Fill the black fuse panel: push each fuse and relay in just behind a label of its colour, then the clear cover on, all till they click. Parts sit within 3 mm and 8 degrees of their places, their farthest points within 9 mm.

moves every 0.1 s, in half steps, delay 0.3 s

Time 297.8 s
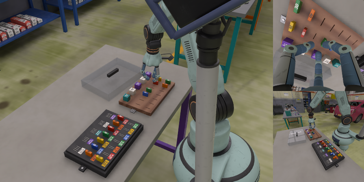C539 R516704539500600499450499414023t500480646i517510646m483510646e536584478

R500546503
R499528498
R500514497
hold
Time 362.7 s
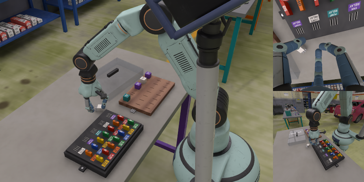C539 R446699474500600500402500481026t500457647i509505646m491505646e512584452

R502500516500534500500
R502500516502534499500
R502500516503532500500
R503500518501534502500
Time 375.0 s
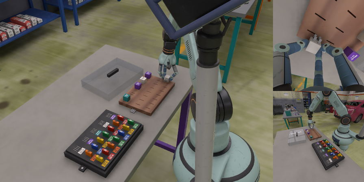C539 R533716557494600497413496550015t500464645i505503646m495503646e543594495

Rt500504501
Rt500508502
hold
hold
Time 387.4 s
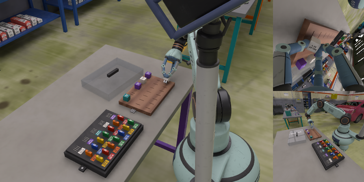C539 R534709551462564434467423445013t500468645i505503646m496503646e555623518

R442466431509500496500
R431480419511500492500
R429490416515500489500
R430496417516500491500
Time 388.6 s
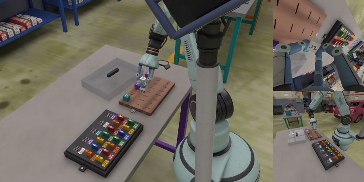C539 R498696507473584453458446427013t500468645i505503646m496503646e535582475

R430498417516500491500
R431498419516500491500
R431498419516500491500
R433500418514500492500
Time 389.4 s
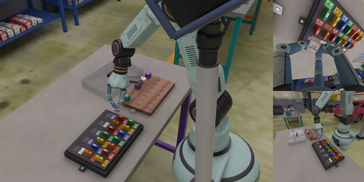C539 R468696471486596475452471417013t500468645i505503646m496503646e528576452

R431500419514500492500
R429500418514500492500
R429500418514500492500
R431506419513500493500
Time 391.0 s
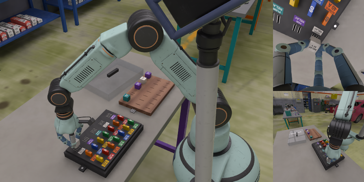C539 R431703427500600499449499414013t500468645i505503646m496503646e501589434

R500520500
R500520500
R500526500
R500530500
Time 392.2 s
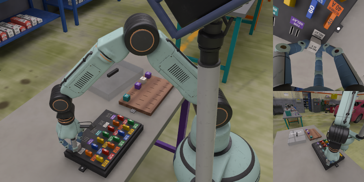C539 R431710428500600501449501414013t500468645i504503646m496504646e497592434

R498500501t500497500i502501500m498502500
R500498500t500496500i504502500m497502500
R500486500t500484501i522512500m478512500
R501472504t500483501i526514499m476513500
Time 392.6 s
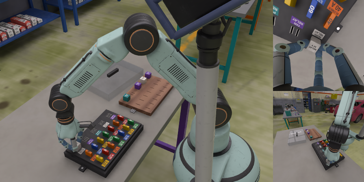C539 R431710427501600500450501414018t500465645i507505647m493505647e498592434

R511466519t500492501i520511500
R524466540t500503501m490505500
R538478566t500508500i503501500
R549490585t500509500
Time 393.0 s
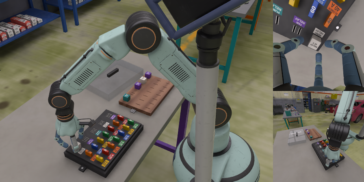C539 R432705429500600500450500414061t500450646i529517646m472517647e501589435

R555496593t500509500
R555498593
R555500593
R555502593
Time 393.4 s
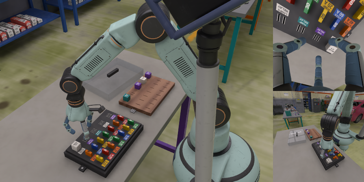C539 R442701446500600500450500414059t500460647i532518647m469518647e509584442

R555500593500500500500
R555500593
R555500593
R555502593
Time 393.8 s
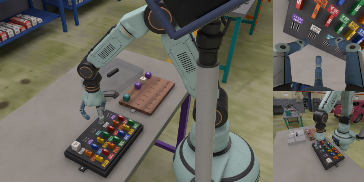C539 R454701467500600499450499414057t500464647i532518647m469518647e516581449

R555502593
R555500593
R553500593
R554500594
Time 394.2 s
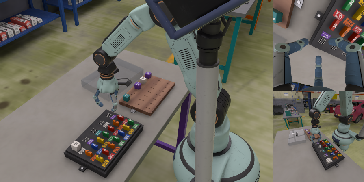C539 R466702488500600499450499414057t500464647i532518647m469518647e521580456

R555500593
R554502592500502500500
R555504596
R553508593
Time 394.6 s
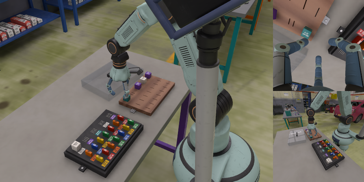C539 R478701509500600500450500414057t500464647i532518647m469518647e525581463

R549520585
R543534573
R524550544
R510558517
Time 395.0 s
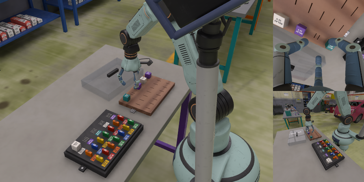C539 R490704529500600499449499414057t500464647i532518647m469518647e526585474

R502548503
R500530500
R499514498
hold
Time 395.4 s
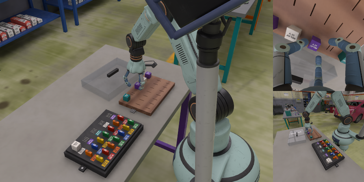C539 R494715535500600499449499414057t500464647i532518647m469518647e524591482

hold
hold
R500498500t500505500i496498500m505497500
hold
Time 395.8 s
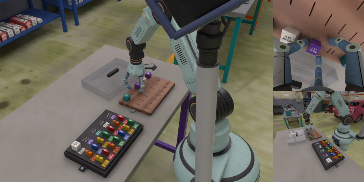C539 R494716535500600500449500414057t500464647i532518647m469518647e524591482

R500498500t500505500i496498500
Rt500501500i496498500m505497500
Rt500499500i496498500
Rt500499500i496498500m505497500
Ri496498500m505497500
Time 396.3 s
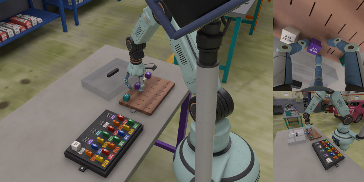C539 R494716535500600500449500414047t500468647i528516646m473516647e524591482

Ri496498500m505497500
Ri496498500m505497500
Ri496498500m505497500
Ri496497500m505497500
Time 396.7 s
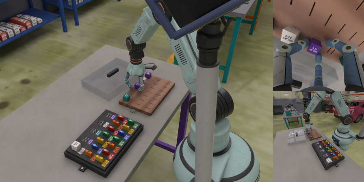C539 R494716535500600500449500414040t500467647i523513647m479512647e524591482

Ri496497500m505497500
Ri496497500m505497500
Ri496498500m505497500
Ri496498500m505497500
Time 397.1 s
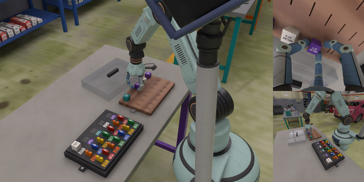C539 R494716535500600500449500414032t500467647i519511647m485509647e524591482

Ri495498500m500499499
Ri495498500
Ri495497500m499500499
Ri495497500
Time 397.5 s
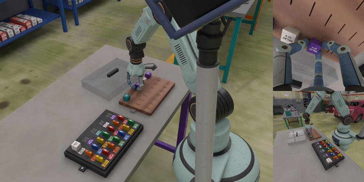C539 R494716535500600500449500414026t500466647i514508647m489507648e524591482

Ri495496500
Ri494496499
Rt500509497i490493493m509495495
Rt500526490i472483476m527484479
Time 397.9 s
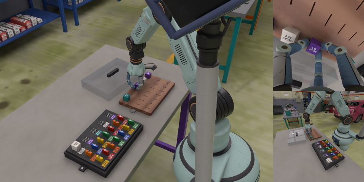C539 R494716535500600500449500414023t500466647i509506648m488507647e524591482

Rt500539479i462476455m538478460
R498498501t500542475i462475451m538478456
R498486501i461475450
R499472498m537477457
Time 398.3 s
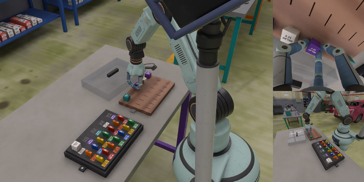C539 R494716535500600500449500414015t500468646i504505645m493504644e524591482

R496448491
R488432479
R474434454
R461452432
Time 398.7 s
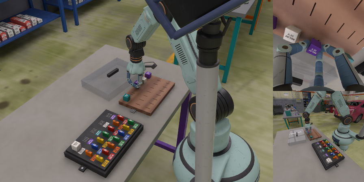C539 R493712535500600500449500414014t500470645i504506645m494506643e525588479

R453472418
R448488412
R447496410
R448500412
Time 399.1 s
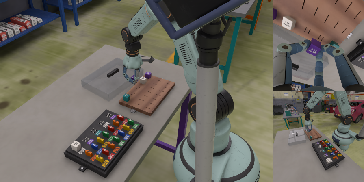C539 R487699524500600500449500414014t500470645i503506645m494506643e527581467

R447500410
R447500410
R448500412
R448500412
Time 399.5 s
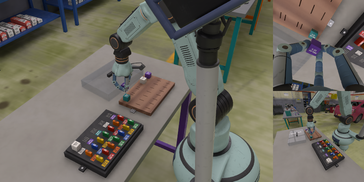C539 R475698504500600500449500414014t500470645i503506645m494506643e525579459

R447500410
R447500410
R448500412500498500500
R447500410
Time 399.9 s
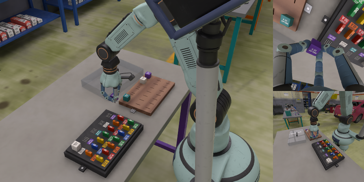C539 R464698484500600500449500414014t500470645i503506645m494506643e522579452

R448500412
R448500412
R449504413
R451512419
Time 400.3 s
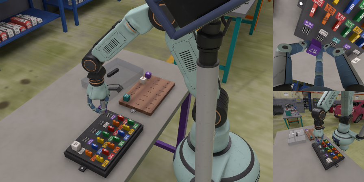C539 R452698464500600500450501414014t500470645i503506645m494506643e516580446

R460522435
R473528453
R487528475
R494522492
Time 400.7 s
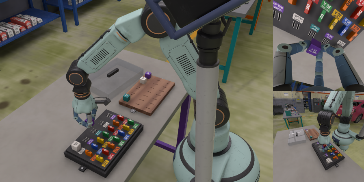C539 R441700445501600500450500414014t500470645i503506645m494506643e508584441

R500512500
R501504502
hold
hold
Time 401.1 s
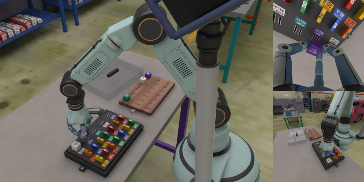C539 R438705440500600500450500414014t500470645i503506645m494506643e505587440

R499508498501500502500
R500518497501498502500
R502522499
R500520500
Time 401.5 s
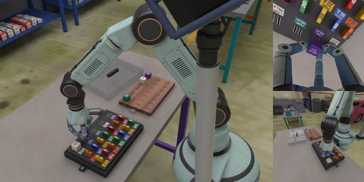C539 R438706440500600500450500414014t500470645i503506645m494506643e505587440

R500520500501500502500
R502526499t500539477
R500530500
R500532500
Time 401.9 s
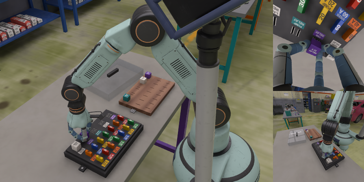C539 R439709440499600500451500413013t500471645i504506645m495506643e503588440

R499530498499500498500
Ri462474451
hold
hold
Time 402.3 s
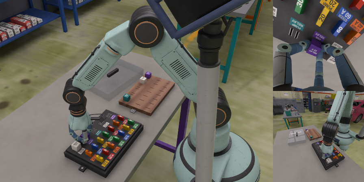C539 R439712440499600501451500413013t500471645i504506645m495506643e502589440

R497510500t500522491i476484479m522486482
R497500500t500501500i499500500m501500500
R497498500t500498500i501501500m499501500
R498498501t500497500i503502500m497502500
R500488500t500490500i513507500m486507501
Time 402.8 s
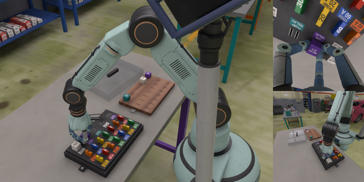C539 R439712440499600501451501413014t500470645i504506645m495506643e502589440

R501474502t500484501i523511500m479510502
R508460514t500489501i522510500m480509502
R518456531t500499500
R533466555t500506500i507502500
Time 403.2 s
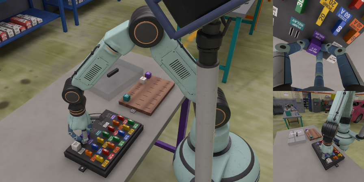C539 R439710440499600501451500413032t500461646i512511646m486511644e504588440

R546480578t500509500m497501500
R552492588
R553498590499502498500t500504500
R552502588
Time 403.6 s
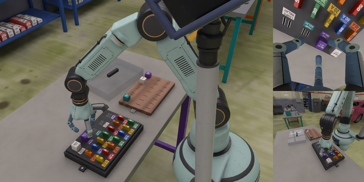C539 R444702449499600500451500413059t500458646i531518646m470518646e512582444

R552502588
R552500588
R553500590
R553500590
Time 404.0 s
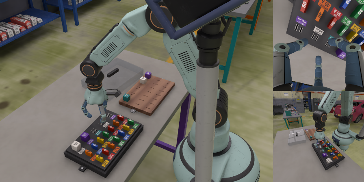C539 R455701469499600499450499413056t500463646i531518646m469518646e518580450

R552502588
R552504588
R549510588499502498500
R545522579
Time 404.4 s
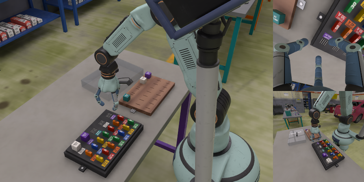C539 R467701489499600500450499413056t500463646i531518646m469518646e522580457

R536538563502500499500
R520550535
R507554513
R501544502
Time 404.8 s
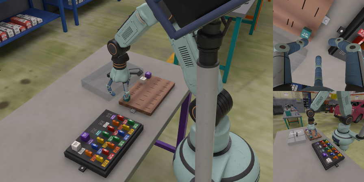C539 R478705508500600499449499414056t500463646i531518646m469518646e522583465

R500526500
R502512499
hold
hold
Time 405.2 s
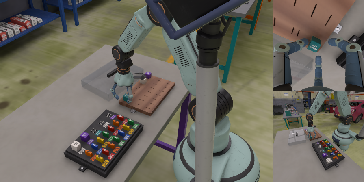C539 R479715511500600499449500414056t500463646i531518646m469518646e519587470

hold
R498500501t500504500i496498500m503498500
hold
Rt500504500m503498500
Rt500504500i497498500m503498500
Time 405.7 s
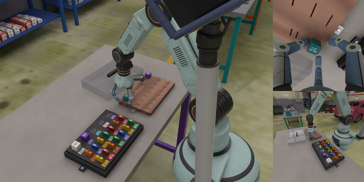C539 R479716511500600500449500414055t500465646i531518646m469518646e518587470

Rt500504500i497498500m503498500
R499500498t500499500i497498500m503498500
Ri497498501m503498501
Ri497498501m503498501
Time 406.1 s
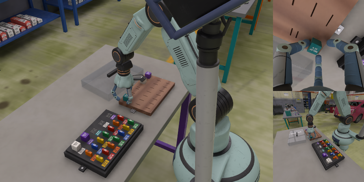C539 R479716511500600500449500414046t500469647i526515646m473515646e518587470

Ri496498500m504498500
Ri495497500m505497500
Ri495497500m505497500
Ri495497500m505498500
